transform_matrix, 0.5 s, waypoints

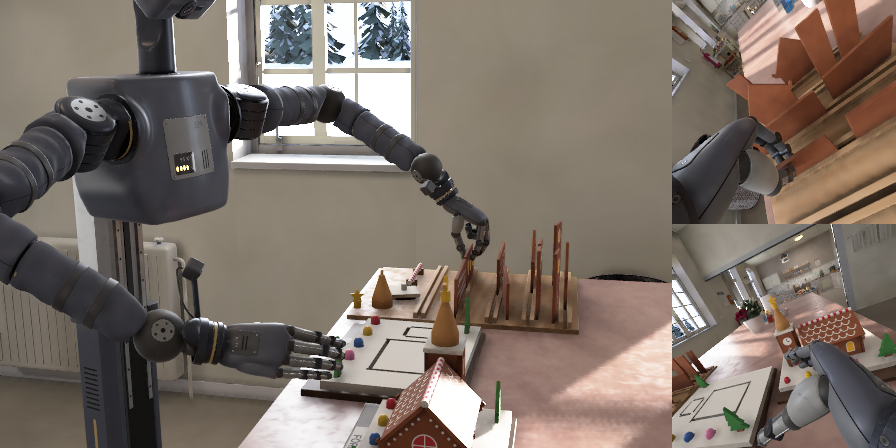R 533 -234 1024, 13 89 -44, 98 -4 20, 96, tips 15 -12 123, 21 106 124, 4 106 125, -13 107 122, -28 104 102. L 462 560 978, 0 0 -100, -96 -28 0, 3, tips 15 -35 124, 23 -53 125, 6 -53 124, -10 -40 65, -21 -39 59. Base. Camera 1211 -1238 1480, -51 83 -22, 85 52 -2
right matrix: -0.158 0.979 0.129 0.533 0.461 -0.042 0.887 -0.234 0.873 0.200 -0.444 1.024; gripper: 0.096; thumb: 0.015 -0.012 0.123; index: 0.021 0.106 0.124; middle: 0.004 0.106 0.125; ring: -0.013 0.107 0.122; little: -0.028 0.104 0.102
left matrix: 0.284 -0.959 -0.001 0.462 -0.959 -0.284 0.003 0.560 -0.003 0.000 -1.000 0.978; gripper: 0.003; thumb: 0.015 -0.035 0.124; index: 0.023 -0.053 0.125; middle: 0.006 -0.053 0.124; ring: -0.010 -0.040 0.065; little: -0.021 -0.039 0.059
base: 0.000 0.000 0.000

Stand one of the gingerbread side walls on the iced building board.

right matrix: -0.158 0.979 0.129 0.533 0.460 -0.042 0.887 -0.235 0.873 0.200 -0.444 1.024
left matrix: 0.285 -0.958 -0.035 0.458 -0.959 -0.285 -0.006 0.547 -0.005 0.035 -0.999 1.043; gripper: 0.000; thumb: 0.017 -0.050 0.119; index: 0.021 -0.045 0.122; middle: 0.006 -0.048 0.122; ring: -0.010 -0.040 0.059; little: -0.021 -0.040 0.054
